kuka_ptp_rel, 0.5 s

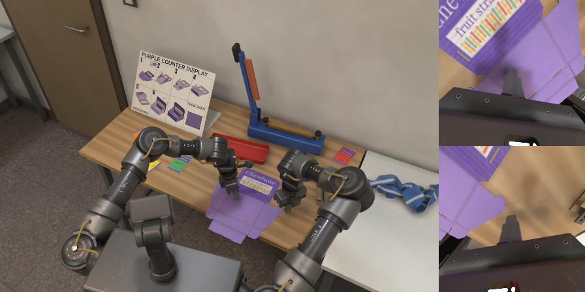R joints 112 27 -124 98 -64 16 116, 549 -248 35, 0 0 -100, 67 -74 0, 0. L joints 105 -3 -122 73 -46 29 108, 569 -43 16, -6 -26 -96, -92 -36 15, 0. Torso joints 608. Base. Camera -301 -271 1244, 66 22 -72, 29 -96 -3

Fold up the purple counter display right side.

R: PTP_REL {A1 -1.83, A2 -1.61, A3 -1.12, A4 -1.36, A5 1.99, A6 -0.98, A7 0.53}
R: GRIP(0.3)
L: PTP_REL {A1 0.19, A2 0.08, A3 0.08, A4 0.09, A5 -0.07, A6 0.13, A7 0.02}
L: GRIP(0.2)
SET_torso({t1 -1.1})
